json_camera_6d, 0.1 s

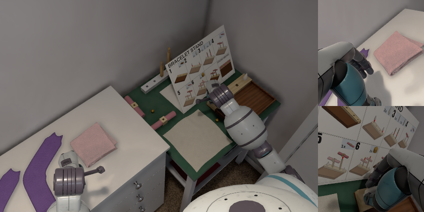R 265 -38 1539, 10 47 88, 0 -88 47, 12, tips 22 41 153, 29 74 154, 6 75 154. L -308 256 1149, 1 55 83, 52 71 -48, 60, tips 21 -18 153, 30 -98 154, 6 -98 154. Base. Camera 1364, 0 -55 -83
{"right": {"position": [0.265, -0.038, 1.539], "rotation": [-0.995, 0.049, 0.083, -0.004, -0.881, 0.472], "gripper": 0.012, "thumb": [0.022, 0.041, 0.153], "index": [0.029, 0.074, 0.154], "middle": [0.006, 0.075, 0.154]}, "left": {"position": [-0.308, 0.256, 1.149], "rotation": [0.857, -0.432, 0.281, 0.515, 0.713, -0.476], "gripper": 0.060, "thumb": [0.021, -0.018, 0.153], "index": [0.030, -0.098, 0.154], "middle": [0.006, -0.098, 0.154]}, "base": [0.000, 0.000, 0.000]}

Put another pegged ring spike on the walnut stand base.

{"right": {"position": [0.290, -0.047, 1.559], "rotation": [-0.995, 0.048, 0.082, -0.004, -0.884, 0.468], "gripper": 0.000, "thumb": [0.022, 0.050, 0.151], "index": [0.030, 0.069, 0.153], "middle": [0.006, 0.071, 0.153]}, "left": {"position": [-0.308, 0.256, 1.149], "rotation": [0.857, -0.431, 0.282, 0.515, 0.713, -0.476], "gripper": 0.060, "thumb": [0.021, -0.018, 0.153], "index": [0.030, -0.098, 0.154], "middle": [0.006, -0.098, 0.154]}, "base": [0.000, 0.000, 0.000]}
